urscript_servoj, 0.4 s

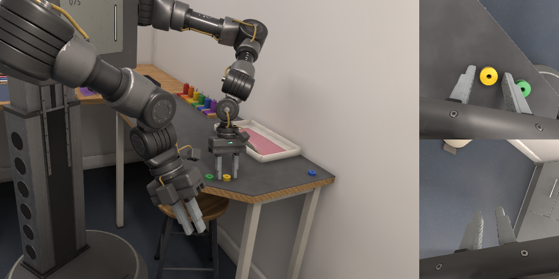R joints 93 24 -123 101 -45 -33 65, 608 -178 90, 52 5 -85, 84 10 53, 21. L joints 81 33 -117 106 -47 -22 116, 494 193 16, 20 -17 -97, -64 -77 0, 42. Torso joints 742. Base. Camera 918 -718 563, -44 81 -40, 85 52 10
servoj([1.6164, 0.4238, -2.1435, 1.7650, -0.7938, -0.5736, 1.1267]) # right
rq_move(207) # right
servoj([1.4222, 0.5797, -2.0338, 1.8513, -0.8289, -0.3917, 2.0268]) # left
rq_move(158) # left
set_torso([0.742])
set_base([0.000, 0.000, 0.0000])

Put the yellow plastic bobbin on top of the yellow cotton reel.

servoj([1.4210, 0.5799, -2.0338, 1.8519, -0.8289, -0.3924, 2.0268]) # left
rq_move(220) # left
set_base([0.000, 0.000, 0.0002])
